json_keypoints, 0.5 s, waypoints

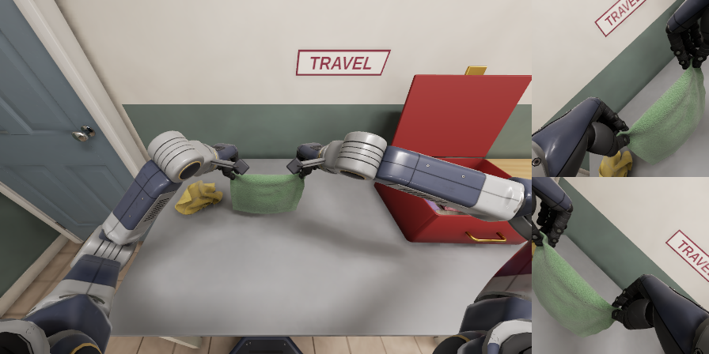R 522 -106 1056, 25 6 -96, 94 23 26, 0, tips 16 39 125, 23 53 127, 3 52 126, -12 47 122, -27 49 110. L 522 98 1055, 25 -6 -97, -94 24 -26, 0, tips 16 -36 125, 22 -51 126, 3 -48 126, -13 -47 122, -28 -49 109. Base. Head 0 42. Camera 117 0 1405, 74 0 -67, 0 -100 0
{"right": {"points": [491.6, -114.1, 1171.9, 512.8, -108.8, 1053.5, 531.6, -104.2, 1058.8], "thumb": [15.7, 39.4, 125.3], "index": [22.8, 53.4, 126.6], "middle": [2.8, 51.7, 125.8], "ring": [-12.4, 46.9, 122.0], "little": [-27.2, 49.1, 109.6]}, "left": {"points": [491.5, 105.4, 1170.4, 512.4, 100.2, 1051.9, 531.1, 95.4, 1057.1], "thumb": [15.5, -35.6, 124.9], "index": [22.2, -51.4, 126.0], "middle": [2.9, -48.3, 126.0], "ring": [-12.6, -47.0, 121.8], "little": [-27.5, -49.3, 109.2]}, "base": [0.0, 0.0, 0.000], "head": [0.001, 0.733]}

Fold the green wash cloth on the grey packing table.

{"right": {"points": [489.6, -114.6, 1140.3, 509.7, -110.3, 1021.6, 528.4, -105.6, 1026.7], "thumb": [18.6, 70.4, 110.1], "index": [19.4, 33.6, 118.0], "middle": [4.7, 43.3, 121.6], "little": [-27.1, 49.9, 109.6]}, "left": {"points": [489.1, 104.8, 1139.5, 509.9, 99.8, 1021.0, 528.6, 95.2, 1026.2], "thumb": [18.7, -66.6, 111.2], "index": [18.8, -31.9, 117.1], "middle": [4.8, -39.1, 120.9], "ring": [-12.6, -46.4, 121.7], "little": [-27.4, -49.3, 109.2]}, "base": [0.0, -0.1, 0.000]}
